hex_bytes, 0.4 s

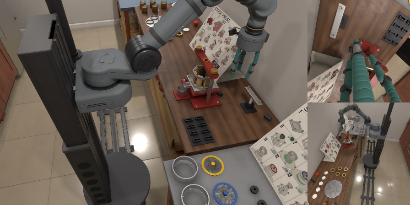R 375 622 781, 1 100 1, -18 1 -98, 56. Base. Camera 1648, -1 72 69, 100 1 0

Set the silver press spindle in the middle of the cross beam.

B917A9AD581883795D90C800800800
